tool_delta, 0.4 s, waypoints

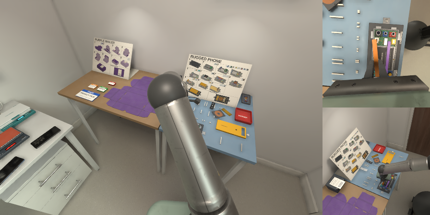R 139 637 553, 19 98 -4, -25 1 -97, 12. Base. Camera 691, 0 70 71, 100 0 0

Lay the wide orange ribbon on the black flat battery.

R498512507496500517498
